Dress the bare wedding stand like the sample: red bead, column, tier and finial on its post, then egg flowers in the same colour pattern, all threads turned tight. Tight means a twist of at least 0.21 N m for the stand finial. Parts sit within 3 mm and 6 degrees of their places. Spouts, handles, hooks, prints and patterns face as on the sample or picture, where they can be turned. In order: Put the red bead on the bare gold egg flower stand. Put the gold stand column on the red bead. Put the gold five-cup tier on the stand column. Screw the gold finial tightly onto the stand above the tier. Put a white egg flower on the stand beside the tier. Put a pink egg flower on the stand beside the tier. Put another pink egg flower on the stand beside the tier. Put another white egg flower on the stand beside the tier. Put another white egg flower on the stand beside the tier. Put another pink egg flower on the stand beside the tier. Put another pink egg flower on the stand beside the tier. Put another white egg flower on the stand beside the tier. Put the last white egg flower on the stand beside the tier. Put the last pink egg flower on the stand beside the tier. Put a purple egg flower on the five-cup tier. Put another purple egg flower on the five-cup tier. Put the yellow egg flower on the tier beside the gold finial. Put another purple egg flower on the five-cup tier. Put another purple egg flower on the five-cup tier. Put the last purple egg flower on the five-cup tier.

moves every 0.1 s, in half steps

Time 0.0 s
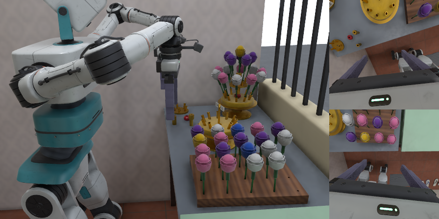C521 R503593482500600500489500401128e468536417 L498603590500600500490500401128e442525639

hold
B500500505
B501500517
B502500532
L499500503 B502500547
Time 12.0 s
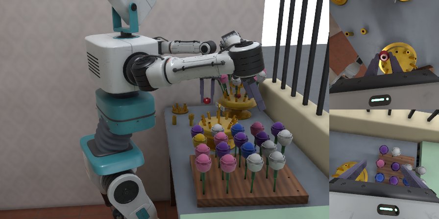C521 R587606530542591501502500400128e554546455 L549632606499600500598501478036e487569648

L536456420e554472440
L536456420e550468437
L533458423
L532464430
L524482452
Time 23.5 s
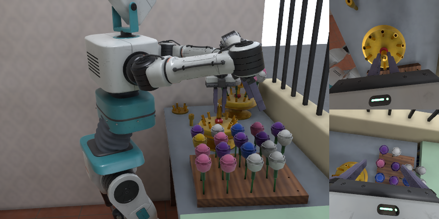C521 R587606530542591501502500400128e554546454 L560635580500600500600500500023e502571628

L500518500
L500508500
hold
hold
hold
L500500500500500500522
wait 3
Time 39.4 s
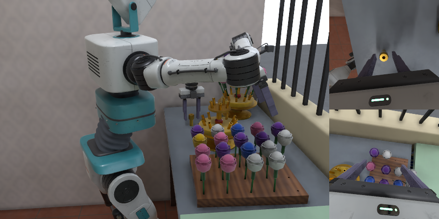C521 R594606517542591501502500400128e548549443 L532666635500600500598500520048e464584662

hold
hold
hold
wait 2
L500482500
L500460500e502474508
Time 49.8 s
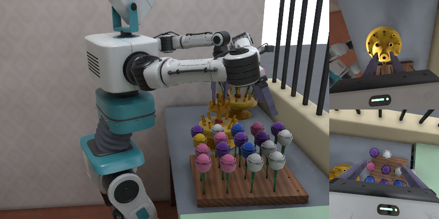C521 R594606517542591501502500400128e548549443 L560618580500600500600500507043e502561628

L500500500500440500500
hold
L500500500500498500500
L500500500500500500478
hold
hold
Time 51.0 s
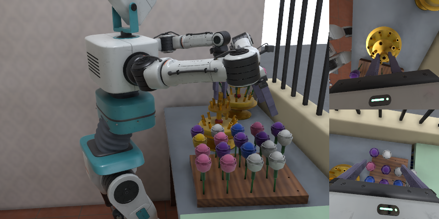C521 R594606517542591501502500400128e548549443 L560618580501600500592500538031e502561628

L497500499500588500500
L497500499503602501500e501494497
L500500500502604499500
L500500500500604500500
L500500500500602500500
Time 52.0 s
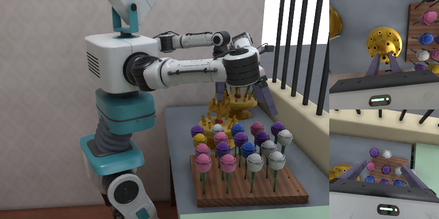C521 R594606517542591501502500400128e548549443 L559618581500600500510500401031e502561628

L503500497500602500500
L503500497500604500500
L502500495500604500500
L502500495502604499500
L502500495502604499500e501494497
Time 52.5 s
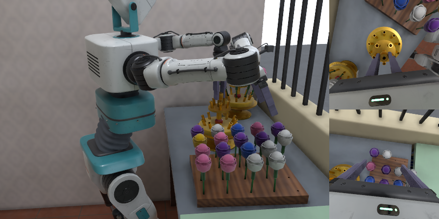C521 R594606517542591501502500400128e548548443 L560618581500600500417500444031e502560628

L501498493500604500500
L501498493499604498500
L501498493499604498500
L501498493500602500500e499494498
L498498492500602500500
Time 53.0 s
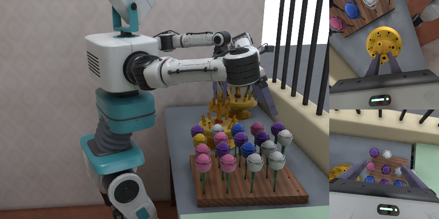C521 R594606517542591501502500400128e548548443 L560618581500600500408500538031e502560628

L498498492500604500500
L498498492500604500500
L497498493500604500500
L497498493500604500500e500496500
L497498495500604500500e500492500
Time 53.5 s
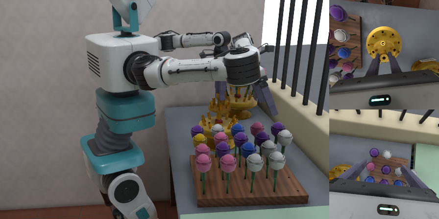C521 R594606517542591501502500400128e548548443 L560619581500600500481500598031e502560628

L497498495500604500500
L496498495500596500512
L496498495500560500500
L497498497500522500500
hold
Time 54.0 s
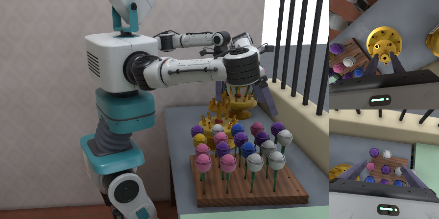C521 R594606517542591501502500400128e548548443 L560618580500600500537500593043e502560628

L500500500500492500500
L500500500500454500500
L500500500500416500500e498496501
L500500500500400500500
L501498502500398500500
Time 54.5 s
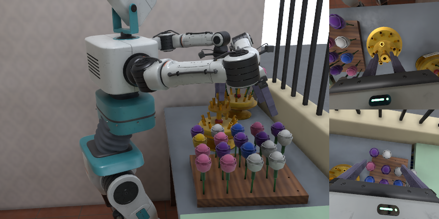C521 R594606517542591501502500400128e548549443 L560618580500600500475500597043e502559628

L500498500500398500500
L500502500498398501500e502498499
L500502500498398501500
L500502500500396500500
L500502500500396500500
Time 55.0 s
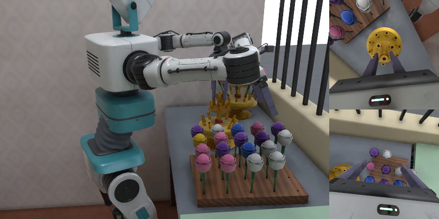C521 R594606517542591501502500400128e548548443 L560618580500600500409500542043e502560628

L500498500500398500500e498498501
L500498500500398500500
L500498500500398500500
L500500500500398500500e500500500
L499502498500396500500
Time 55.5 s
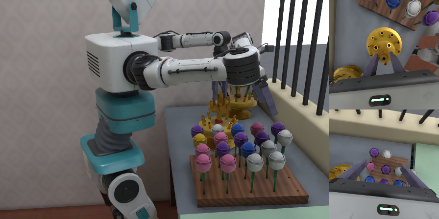C521 R594606517542591501502500400128e548548443 L560618580500600500420500440043e502560628

L499500498499396498500e500498500
L500500500497398499500
L501498502498398501500
L500500500498398501500e500496500
L500502500500398500500
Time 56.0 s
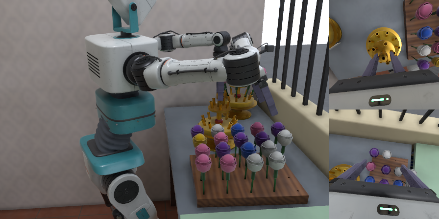C521 R594606517542591501502500400128e548549443 L560618580500600500506500400043e502560628

L500500500500396500500
L500500500498396501500
L500500500498398501500
L500500500500398500500e498498501
L500500500500398500500
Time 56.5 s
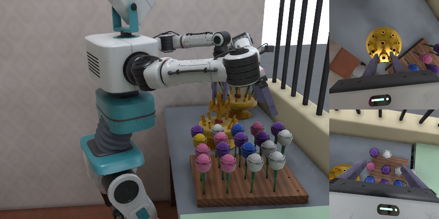C521 R594606517542591501502500400128e548549443 L560618580500600500587500450043e502561627

L500500500499398498500
L500500500499396498500e499502503
L500500500498396501500
L500500500498404501500
L500500500500442500500
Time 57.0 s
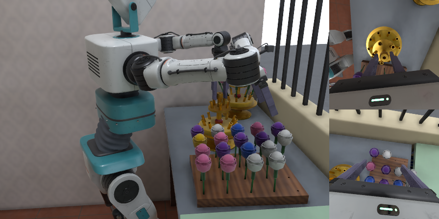C521 R594606517542591501502500400128e548548443 L560618580500600500592500539043e502561628

L500500500500480500500
hold
L500500500500500500478
hold
hold
hold
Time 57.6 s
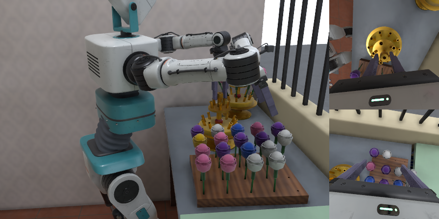C521 R594606517542591501502500400128e548548443 L560618580500600500591500542032e502562627

hold
hold
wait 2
Re500500500 L497500499500544500500e498492501
L497500499500588500500
L499500498502604499500
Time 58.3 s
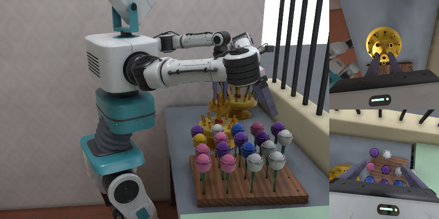C521 R594606517542591501502500400128e548548443 L560618580500600500600500501032e502561628

L499500498502604499500
L500500500500604500500e500494500
L500500500500604500500
L502500499502602499500
L502500499502602499500
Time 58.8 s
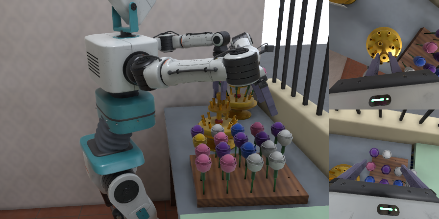C521 R594606517542591501502500400128e548548443 L559618581500600500564500423032e502560628

L501498497500602500500
L503498497500604500500e501494497
L503498497502604499500
L503498497502602499500
L503498497502602499500
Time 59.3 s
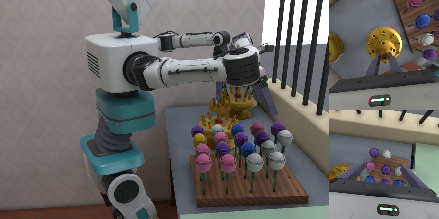C521 R594606517542591501502500400128e548548443 L559618581500600500462500407032e502560628

L502498495500604500500e501494497
L502498495500604500500
L502498495499604498500
L501498493499604498500
L501498493500604500500
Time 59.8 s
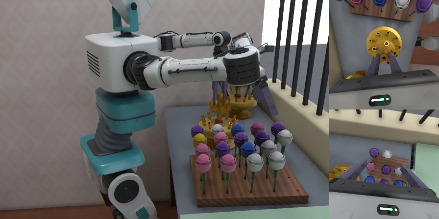C521 R594606517542591501502500400128e548548443 L560619581500600500402500481032e502560628

L501498493500604500500e499494498
L501498493499604498500
L498498492499602498500
L498498492500602500500
L498498492500604500500e498494501
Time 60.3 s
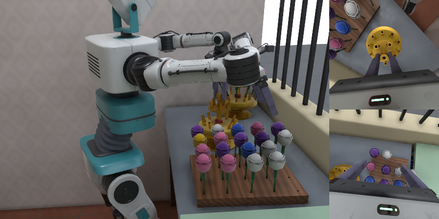C521 R594606517542591501502500400128e548549443 L560619581500600500429500571032e502560628

L497498493500604500500e500492500
L497498493500604500500e500498500
L497498495500604500500
L496498495501604502500
L496498495501596502511
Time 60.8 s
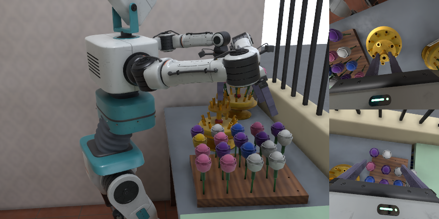C521 R594606517542591501502500400128e548549443 L560619581501600500511500599032e502560628

L496498495501560502500
hold
hold
L500498500500492500500
L501500502500456500500e500492500
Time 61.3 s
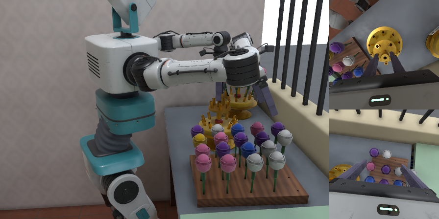C521 R594606517542591501502500400128e548549443 L560618580500600500530500595043e502560628

L501500502500418500500
L501500502500400500500
L500500500500398500500
L500500500500398500500e500498500
L500500500500396500500
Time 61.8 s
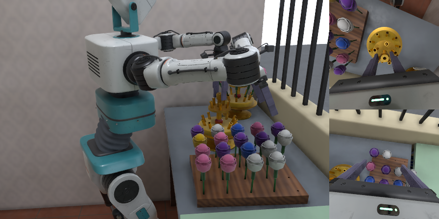C521 R594606517542591501502500400128e548548443 L560618580500600500440500580043e502559628

L500502500500396500500
L500502500498398501500e500500500
L500500500499398498500
L500498500499398498500
L500500500498398501500
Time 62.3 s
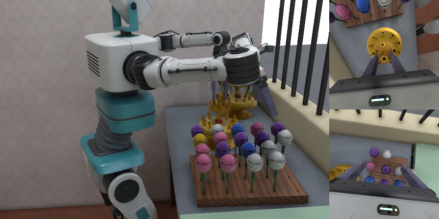C521 R594606517542591501502500400128e548548443 L560618580501600500400501495043e502560628

Re500502500 L500500500498396501500e500498500
L500500500500396500500
L500498500500398500500
L500500500498398501500
L500502500498398501500e500498500
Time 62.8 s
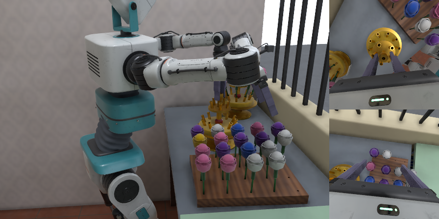C521 R594606517542591501502500400128e548548443 L560618580500600500449500414043e502560628

L500500500500398500500
L500498500500396500500
L499500498498396501500
Re498500501 L500500500498398501500e500498500
L500500500500398500500
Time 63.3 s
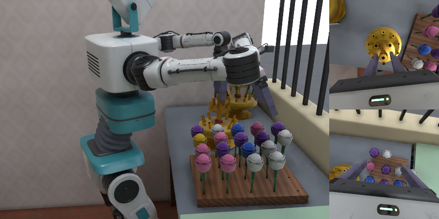C521 R594606517542591501502500400128e548548443 L560618580500600500544500410043e502560628

L500500500500398500500
L500500500500398500500
L500500500500396500500e500498500
Re502506499 L500500500499396498500
L500502500499398498500
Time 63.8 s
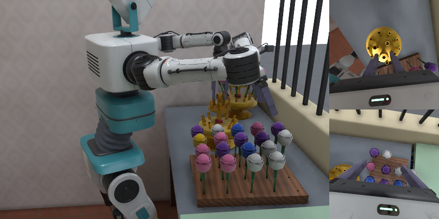C521 R594606517542591501502500400128e548548443 L560618580500600500597500478043e502560627

L500502500498398501500e498498501
L500498500498404501500
L500498500500442500500
L500500500500480500500
hold
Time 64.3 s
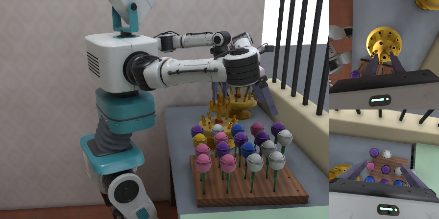C521 R594606517542591501502500400128e548549443 L560618580500600500591500542043e502560627

L500500500500500500478
hold
hold
hold
hold
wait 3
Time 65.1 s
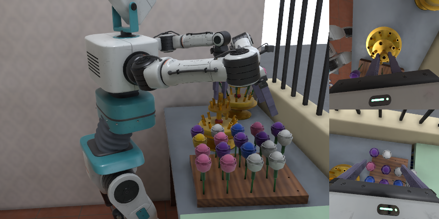C521 R594606517542591501502500400128e548549443 L560618580500600500591500542031e502560627

L497500499500544500500
L497500499500588500500
L497500499500604500500
L500500500500604500500
L500500500502602499500e500494500
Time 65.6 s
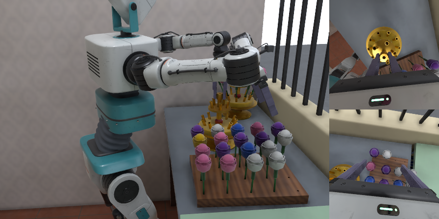C521 R594606517542591501502500400128e548549443 L560618580500600500596500471031e502561628

L500500500502602499500
L502500499500604500500
L502500499500604500500
Re500502500 L502500499500602500500e500494500
L503500497502602499500
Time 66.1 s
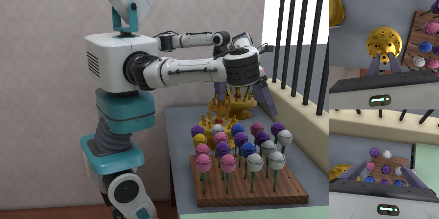C521 R594606517542591501502500400128e548549443 L559618581500600500520500402031e502560628

L503500497502602499500
L503500497500604500500
L503500497500604500500
L502500495502602499500e501492497
L504498494502602499500
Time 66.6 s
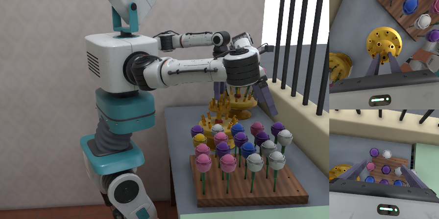C521 R594606517542591501502500400128e548549443 L559618581500600500430500429031e502560628

L503498492502604499500
L501498493500604500500
L501498493499604498500
L500498491499604498500e500494500
L500498491499604498500e500492500
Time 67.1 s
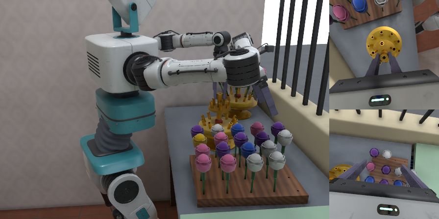C521 R594606517542591501502500400128e548549443 L560618581500600500402500520031e502560628

L498498492500604500500e498498501
L498498492500604500500
L498498492500604500500
L497498493500604500500
L497498493500604500500e500496500
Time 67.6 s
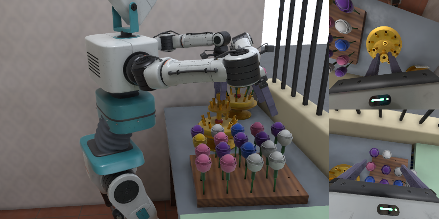C521 R594606517542591501502500400128e548549443 L560619581501600500462500593031e502560628

L497498493500604500500e500494500
L496498495500604500500e502496499
L496498495501596502512
L496498495501558502500
L497498497500520500500
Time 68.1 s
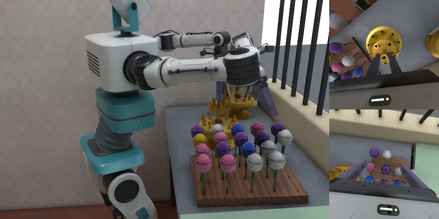C521 R594606517542591501502500400128e548548443 L560619581501600500536500593031e502559628

hold
L497498497
hold
L501500502501492502500
L501500502501456502500
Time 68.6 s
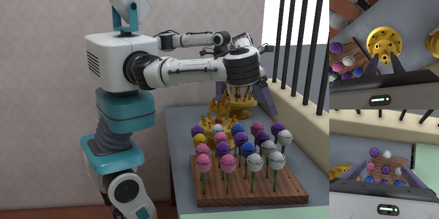C521 R594606517542591501502500400128e548548443 L560618580500600500530500595043e502559628

L500500500500418500500
L499500498499400498500e499500503
L500500500500398500500
L500500500500398500500e498496501
L500502500500396500500
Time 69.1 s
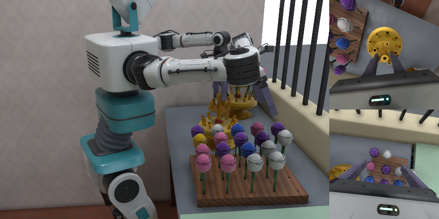C521 R594606517542591501502500400128e548548443 L560618580500600500440500580043e502559628

L500500500500396500500
L500500500498398501500
L500500500497398499500e499498503
L500500500499398498500
L500498500500398500500
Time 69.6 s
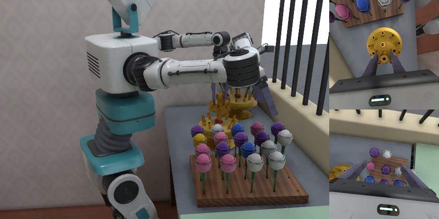C521 R594606517542591501502500400128e548549443 L560618580501600500400501495043e502560628

L500498500500396500500
L500500500498396501500e500498500
L500500500498398501500
L501500502500398500500
L500502500500398500500
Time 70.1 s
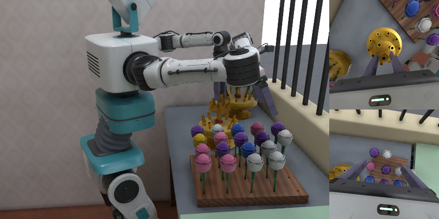C521 R594606517542591501502500400128e548549443 L560618580500600500449500414043e502560628

L499500498498398501500e500500500
L499500498498396501500
L500500500500396500500
L500500500500398500500e498498501
L500500500500398500500
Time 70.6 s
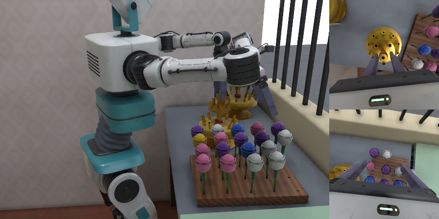C521 R594606517542591501502500400128e548548443 L560618580500600500544500410043e502560627

L500500500499398498500
Re498500501 L500500500497398499500e499500503
L501500502498396501500
L501498502500396500500
L499498498500398500500
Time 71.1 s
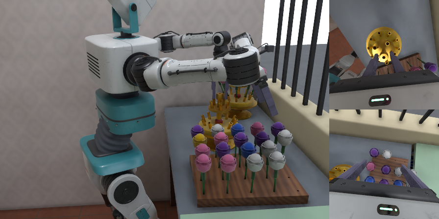C521 R594606517542591501502500400128e548548443 L560618580500600500599500487043e502561627

L499502498500398500500e498500501
L500502500499404498500
L500500500499442498500
L500500500498480501500
hold
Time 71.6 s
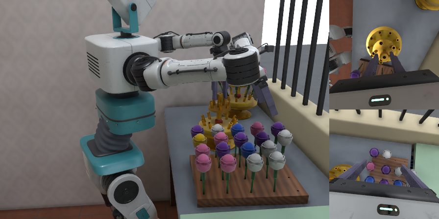C521 R594606517542591501502500400128e548548443 L560618580500600500591500542043e502561628

L500500500500500500478
hold
hold
hold
hold
